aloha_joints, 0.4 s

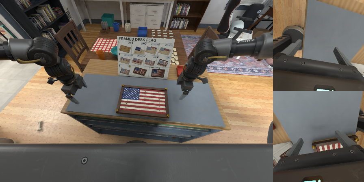R joints 102 38 -120 111 -65 0 77, 483 -284 105, 1 0 -100, -100 10 -1, 110. L joints 105 49 -118 121 -71 0 63, 439 336 133, 0 0 -100, 99 -10 0, 110. Torso joints 794. Base. Head 0 56. Camera 121 -1 637, 56 0 -83, 0 -100 0
[1.832, 0.863, -2.054, 2.107, -1.245, 0.006, 1.103, 1.00, 1.779, 0.663, -2.102, 1.943, -1.137, 0.005, 1.337, 1.00, 0.794, 0.000, 0.000, 0.000, 0.000, 0.980]

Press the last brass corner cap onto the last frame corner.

[1.834, 0.863, -2.054, 2.106, -1.247, 0.008, 1.102, 1.00, 1.860, 0.826, -2.122, 2.083, -1.186, 0.009, 1.303, 1.00, 0.793, 0.000, 0.000, 0.000, 0.001, 0.979]
